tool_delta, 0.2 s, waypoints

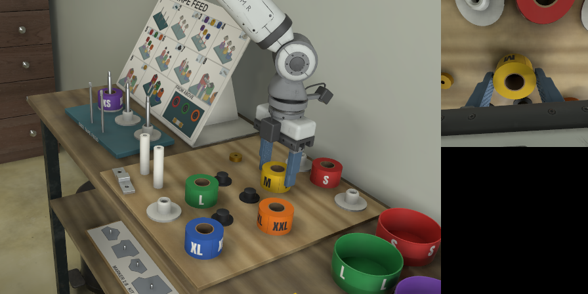R 141 461 827, -1 100 0, 61 0 -79, 59. Camera 1319, 3 45 89, 100 -7 0

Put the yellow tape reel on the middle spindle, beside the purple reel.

R500500500500500500490
